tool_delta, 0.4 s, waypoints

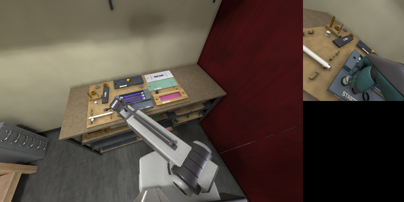R -281 745 486, -2 100 1, -30 -1 96, 2, tips 15 40 121, 24 58 122, 6 55 122, -8 31 78, -18 32 70. Base. Camera 1658, 0 80 60, 100 0 0

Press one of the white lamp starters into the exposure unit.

R500498515502498500501t500499501i500498500m499501500r499500500l501500500 B500500500
